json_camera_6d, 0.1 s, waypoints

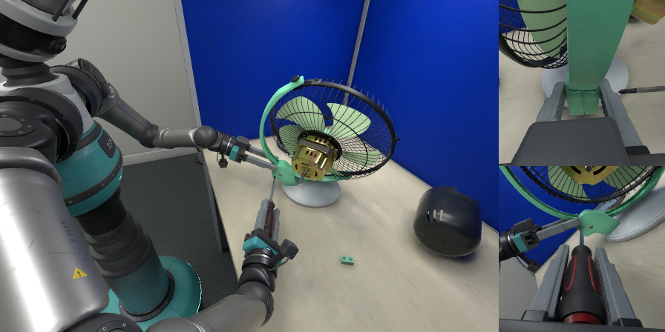R 53 108 579, 20 -57 79, 71 65 29, 30. L 77 -10 727, 93 35 6, -16 58 -80, 38. Camera 507, -3 -81 -58
{"right": {"position": [0.053, 0.108, 0.579], "rotation": [0.679, -0.504, -0.535, 0.706, 0.647, 0.287], "gripper": 0.030}, "left": {"position": [0.077, -0.010, 0.727], "rotation": [0.316, -0.735, -0.600, -0.163, 0.581, -0.798], "gripper": 0.038}}

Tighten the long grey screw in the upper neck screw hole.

{"right": {"position": [0.049, 0.105, 0.583], "rotation": [0.302, -0.726, -0.617, 0.934, 0.355, 0.040], "gripper": 0.000}, "left": {"position": [0.077, -0.008, 0.725], "rotation": [0.309, -0.737, -0.601, -0.180, 0.576, -0.798], "gripper": 0.026}}
